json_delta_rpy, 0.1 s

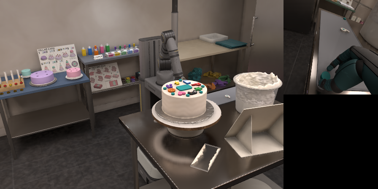R 297 100 18, -34 17 -93, 45 89 0, 13, tips 13 21 105, 12 58 106, 6 36 62. Base. Camera 1787 -978 895, -83 37 -42, 43 90 -4

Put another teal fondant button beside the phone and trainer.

{"arm": {"position": {"x": 0.3, "y": 0.7, "z": -0.2}, "grip": 0.17}}
